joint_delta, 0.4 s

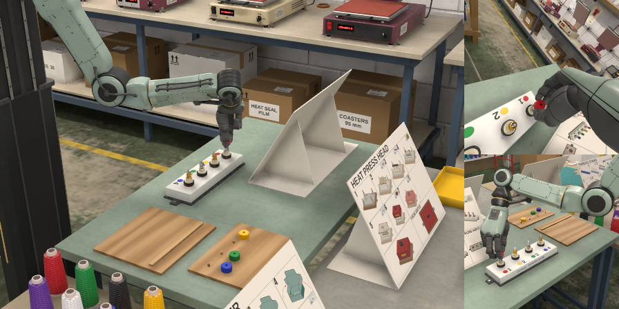R joints -28 20 79 37 -100 -87, 455 336 100, -1 -1 -100, -53 85 0, 19, tips 19 37 148, 31 76 150, 8 76 150, -13 49 74. Torso joints 836. Base. Camera 1587 -1248 988, -52 74 -43, 82 57 -2

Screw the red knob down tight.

R489377672423684843485t502510497i499494498m500494497r500502495 B500500500
